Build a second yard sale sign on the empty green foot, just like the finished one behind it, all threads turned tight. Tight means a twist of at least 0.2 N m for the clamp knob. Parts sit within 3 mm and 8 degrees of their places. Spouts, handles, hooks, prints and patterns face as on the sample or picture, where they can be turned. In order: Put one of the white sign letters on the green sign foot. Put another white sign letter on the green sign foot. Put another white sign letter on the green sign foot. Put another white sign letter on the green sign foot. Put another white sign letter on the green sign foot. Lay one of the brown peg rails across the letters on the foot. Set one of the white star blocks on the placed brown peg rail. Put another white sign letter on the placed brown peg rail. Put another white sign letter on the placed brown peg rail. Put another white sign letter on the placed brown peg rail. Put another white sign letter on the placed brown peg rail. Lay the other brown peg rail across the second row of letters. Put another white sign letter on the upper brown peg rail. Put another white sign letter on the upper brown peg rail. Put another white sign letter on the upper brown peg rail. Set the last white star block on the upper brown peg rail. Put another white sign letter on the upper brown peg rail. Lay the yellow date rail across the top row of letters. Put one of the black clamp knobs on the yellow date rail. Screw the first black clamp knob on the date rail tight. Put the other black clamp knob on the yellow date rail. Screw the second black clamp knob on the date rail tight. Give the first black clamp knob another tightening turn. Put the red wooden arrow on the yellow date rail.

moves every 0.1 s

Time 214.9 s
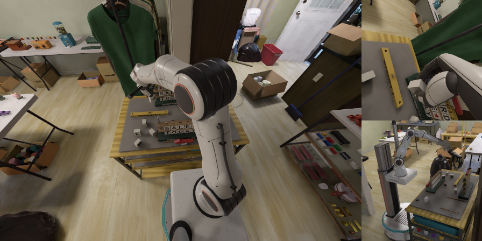C552 R451639412530594516442505581021t521546676i534588678m508589678r486561579l469559572e512537302 E494553

R515493495500519498500
R515494495500519498500t503524492m500489495
R515496495500518499500
R515496495501518499500
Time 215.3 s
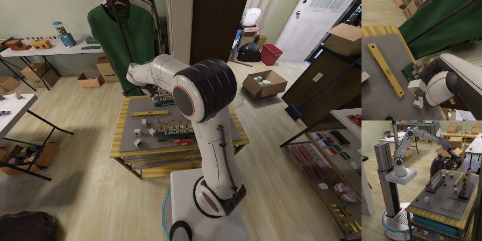C552 R457637410533594507466505594021t521546676i534588678m509589678r486561579l469559572e511536300 E494553

R515496495500519498500
R516496495500519498500
R516497495500519498500
R516497495500519498500
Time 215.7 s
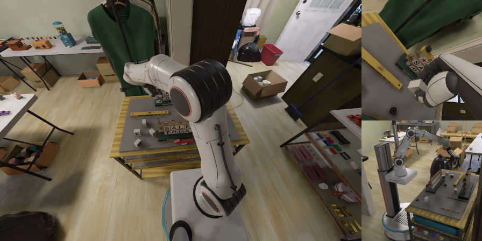C552 R463635408535594498494504600021t521546676i534588678m509589678r486561579l469559572e509537301 E494553

R516497495500519498500
R517498495500519498500
R517498495500519499500
R516498494499519499500
